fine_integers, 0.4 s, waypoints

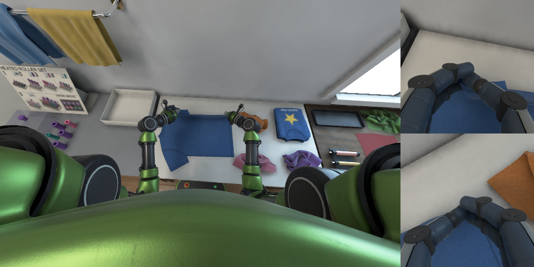R 572 -173 847, 64 -1 -77, -27 -94 -22, 0, tips 0 -5 145, 12 0 145, -12 5 148. L 546 185 931, 81 -1 -59, 4 -100 7, 0, tips 0 2 146, 12 -1 145, -12 -9 148. Base. Head 3 66. Camera 92 3 1600, 41 2 -91, 5 -100 0
57167,-17347,84737,-28016,5138,-10204,0,0,-499,14539,1151,35,14455,-1151,528,14761,54641,18511,93084,27621,1056,14044,0,0,235,14567,1152,-90,14530,-1151,-924,14813,0,0,0,489,11506

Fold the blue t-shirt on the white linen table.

54796,-17421,83767,-27538,3612,-12319,0,0,2083,12952,1152,-1393,13624,-1152,-1815,13493,47961,18245,90258,27042,1041,15034,0,0,-2353,12951,1152,1467,13641,-1152,1579,13614,21,-1,0,489,11506
